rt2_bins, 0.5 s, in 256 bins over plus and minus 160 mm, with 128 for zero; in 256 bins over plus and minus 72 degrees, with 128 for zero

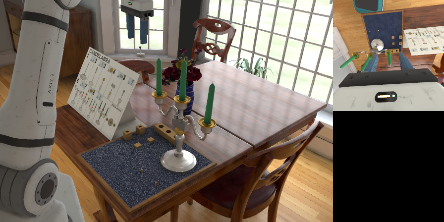R 446 392 476, 0 0 -100, -26 96 0, 60. Base. Camera 109 -573 787, 37 79 -49, 91 -41 3

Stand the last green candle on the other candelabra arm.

1 128 128 128 128 128 128 116 128 128 128
